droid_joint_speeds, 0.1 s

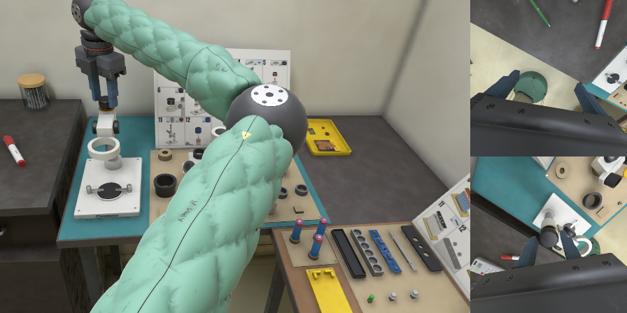R joints 101 23 -94 75 99 -93 78, 922 -53 220, 0 0 -100, -45 -89 0, 44. L joints 90 53 -71 117 -82 107 -85, 671 239 255, 0 0 -100, 50 -87 0, 110. Torso joints 562. Camera 117 -381 680, 81 0 -59, 7 -99 10

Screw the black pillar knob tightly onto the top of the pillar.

[-0.02, -0.01, 0.04, 0.01, -0.06, -0.06, -1.99, 0.60, 0.00, 0.00, 0.00, 0.00, 0.00, 0.00, 0.00, 0.00, -0.002]
